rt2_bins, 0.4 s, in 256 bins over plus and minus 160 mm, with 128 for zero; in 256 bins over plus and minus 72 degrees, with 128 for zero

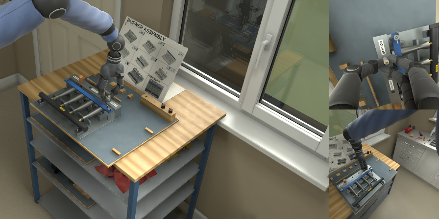R 418 -906 1000, -10 8 -99, -42 90 12, 0, tips 0 -12 174, 15 19 179, -15 2 173. Base. Camera -1074 -880 2131, 77 -15 -62, -10 -99 12

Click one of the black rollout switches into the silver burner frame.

0 128 127 153 128 128 128 215 128 119 130 128 130 128 128 142 132 128 128 128
